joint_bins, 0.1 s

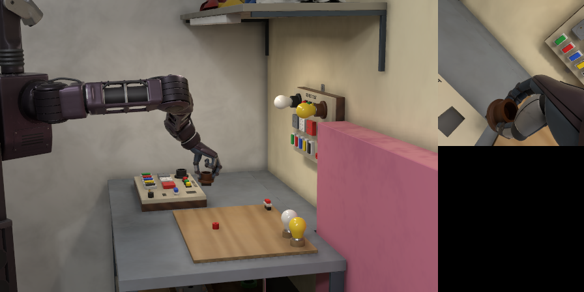R joints 96 42 -119 95 51 -64 100, 577 -210 106, 0 0 -100, 87 -50 0, 31, tips 12 16 104, 20 60 105, 5 59 105, -8 34 49, -18 34 44. Torso joints 712. Base. Camera -833 -1565 564, 72 67 -18, 68 -74 -2

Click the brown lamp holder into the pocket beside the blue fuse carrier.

127 120 130 128 129 126 131 53 128 128 128 128 128 128 128 128 128 128 128 128 128 128 128 127 128 128 128
